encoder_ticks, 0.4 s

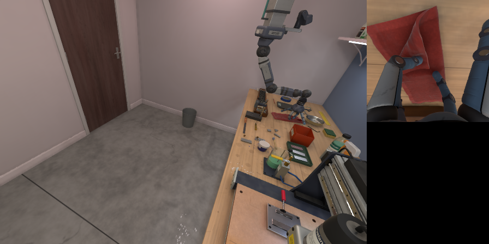R joints 30 26 77 0 -103 128, 387 -221 826, 0 0 -100, -92 -39 0, 37, tips 0 -26 147, 115 0 129, 0 26 146, -115 0 129. Torso joints 492. Base. Camera -706 -1451 1503, 5 83 -56, 100 1 10
2387,2343,2927,2043,871,3499,37,0,-26,147,115,0,129,0,26,146,-115,0,129,492,0,0,2048

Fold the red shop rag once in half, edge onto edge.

2386,2344,2915,2045,883,3499,34,0,-24,147,115,0,129,0,25,146,-115,0,129,492,0,0,2048
